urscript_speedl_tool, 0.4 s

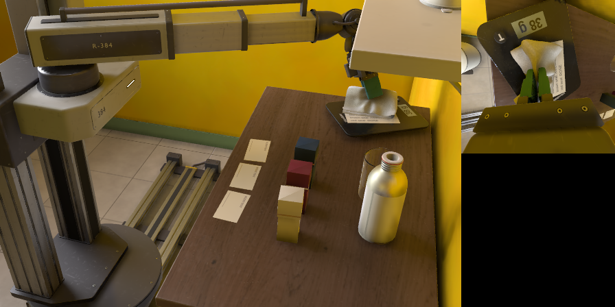R 367 622 1177, 33 84 -43, -2 -45 -89, 7. Base. Camera 680, 0 57 82, 100 0 0

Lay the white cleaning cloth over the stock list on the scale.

speedl(in_tool([-0.014, 0.040, 0.040, 0.29, -0.01, 0.10]), a=5)
rq_move(242)
set_base([0.000, 0.000, 0.000])
